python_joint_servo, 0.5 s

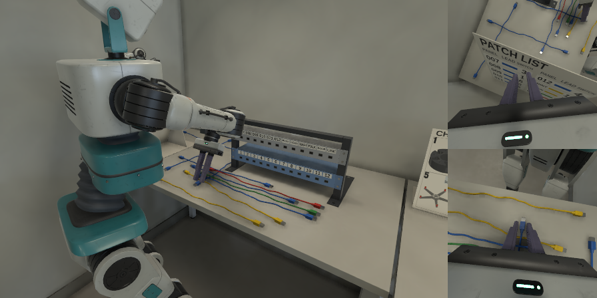R joints 71 -9 -95 54 -82 98 48, 349 48 26, -48 -15 -86, -29 96 0, 23. L joints 139 91 -121 88 -77 93 135, 414 525 269, 24 -24 -94, -70 -71 0, 23. Torso joints 347. Base. Camera -152 -754 530, 58 73 -36, 78 -62 0
right.servo_j([1.233, -0.165, -1.660, 0.935, -1.433, 1.711, 0.832])
right.gripper.move(0.023)
left.servo_j([2.418, 1.583, -2.120, 1.530, -1.338, 1.630, 2.355])
left.gripper.move(0.023)
torso.move(0.347)
base.move(0.000, 0.000, 0.000)

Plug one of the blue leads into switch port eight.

right.servo_j([1.226, -0.168, -1.665, 0.929, -1.439, 1.701, 0.829])
